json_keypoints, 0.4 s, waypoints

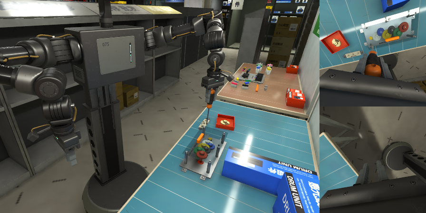R 390 -389 181, 0 0 -100, -100 0 0, 24. L 526 276 258, 1 0 -100, -21 -98 0, 32. Base. Camera 979 -535 661, -64 63 -45, 70 72 2
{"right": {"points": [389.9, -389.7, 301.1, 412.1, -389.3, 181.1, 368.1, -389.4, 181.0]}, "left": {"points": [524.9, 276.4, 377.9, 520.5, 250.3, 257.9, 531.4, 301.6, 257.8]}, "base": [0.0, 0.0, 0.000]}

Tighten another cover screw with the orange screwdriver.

{"right": {"points": [390.5, -390.5, 300.5, 412.7, -390.0, 180.5, 368.7, -390.1, 180.5]}, "left": {"points": [611.2, 221.3, 383.4, 613.8, 210.9, 263.4, 611.7, 232.0, 263.4]}}
